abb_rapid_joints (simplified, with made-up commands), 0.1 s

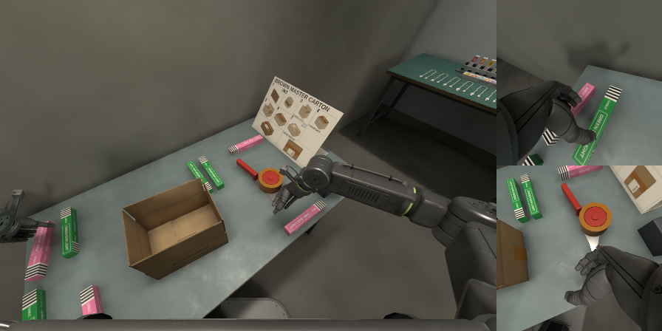R joints 54 48 -76 110 71 -65 83, 415 -91 149, -50 53 -68, 75 -12 -65, 40, tips 13 13 105, 18 65 105, 4 65 105, -10 66 102, -23 68 91. L joints -28 85 -7 75 63 -41 104, 364 678 113, 29 -20 -94, 5 -97 23, 56, tips 13 -5 104, 17 -73 105, 3 -74 105, -10 -74 102, -23 -74 92. Torso joints 799. Base. Head 0 50. Camera 131 1 705, 64 0 -77, 0 -100 0
T_ROB_R: MoveAbsJ [53.6,48.2,-76.5,109.6,71.1,-65.5,83.3], v10, fine, tool0;
T_ROB_R: g_MoveTo 39.9;
T_ROB_R: Set_thumb [12.8,13.0,104.7];
T_ROB_R: Set_index [18.0,65.5,105.3];
T_ROB_R: Set_middle [3.5,65.4,105.2];
T_ROB_R: Set_ring [-10.2,65.8,102.3];
T_ROB_R: Set_little [-22.9,68.2,91.4];
T_ROB_L: MoveAbsJ [-27.6,85.1,-6.6,74.7,63.3,-40.6,104.0], v10, fine, tool0;
T_ROB_L: g_MoveTo 55.8;
T_ROB_L: Set_thumb [12.6,-5.1,104.3];
T_ROB_L: Set_index [17.5,-73.2,104.9];
T_ROB_L: Set_middle [3.0,-73.8,105.1];
T_ROB_L: Set_ring [-10.3,-74.1,102.2];
T_ROB_L: Set_little [-22.6,-74.2,91.9];
Set_torso [799.4];
Set_base [0.0,0.0,0.0];
Set_head [-0.1,49.9];

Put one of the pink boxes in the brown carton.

T_ROB_R: MoveAbsJ [53.5,48.1,-76.4,109.3,71.2,-65.4,83.0], v20, fine, tool0;
T_ROB_R: g_MoveTo 39.2;
T_ROB_R: Set_thumb [13.2,12.9,105.0];
T_ROB_R: Set_index [18.0,65.3,105.2];
T_ROB_R: Set_middle [3.5,65.3,105.2];
T_ROB_R: Set_ring [-10.3,66.0,102.3];
T_ROB_R: Set_little [-22.8,68.1,91.4];
T_ROB_L: MoveAbsJ [-10.7,74.0,-12.0,67.8,42.1,-54.1,112.3], v800, fine, tool0;
T_ROB_L: g_MoveTo 56.4;
T_ROB_L: Set_thumb [12.7,-4.5,104.3];
T_ROB_L: Set_index [17.4,-73.3,104.9];
T_ROB_L: Set_middle [3.1,-73.9,105.1];
T_ROB_L: Set_ring [-10.3,-73.6,102.2];
T_ROB_L: Set_little [-22.8,-75.8,91.9];
Set_base [0.0,-0.1,0.0];
